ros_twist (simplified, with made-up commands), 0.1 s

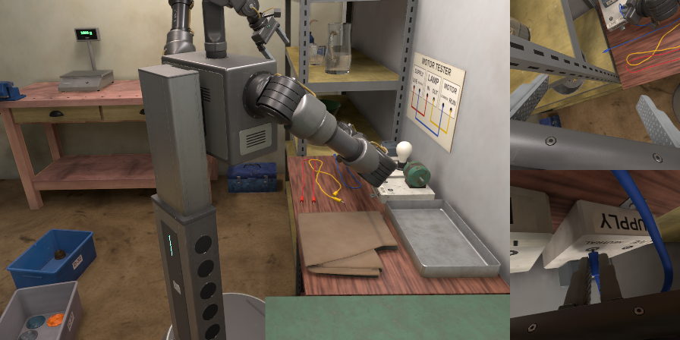R 685 -118 63, 82 -1 -57, 2 100 0, 11. L 438 149 470, 59 -18 -79, -80 -27 -53, 110. Base. Camera -604 -981 672, 57 71 -41, 77 -63 -3

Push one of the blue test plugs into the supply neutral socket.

right_twist: {linear: {x: 0.007, y: -0.006, z: -0.027}, angular: {x: 0.00, y: 0.00, z: 0.00}}
right_gripper: {position: 0.000}
left_twist: {linear: {x: 0.000, y: 0.000, z: 0.000}, angular: {x: 0.00, y: 0.00, z: 0.00}}
left_gripper: {position: 0.110}
cmd_vel: {linear: {x: 0.000, y: 0.000}, angular: {z: 0.00}}
